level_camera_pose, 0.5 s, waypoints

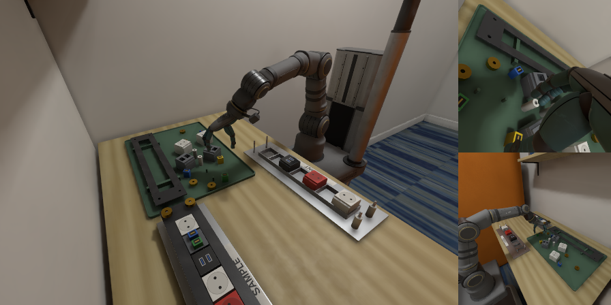R -39 356 578, 0 100 2, -100 0 -3, 63, tips 12 2 104, 18 77 105, 3 77 105. Base. Camera 453, -2 55 83, 100 3 0
R490589395500600502400500497063t500500500i500500500m500500500 B500500500

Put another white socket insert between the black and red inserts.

R452591423500600501417500555063
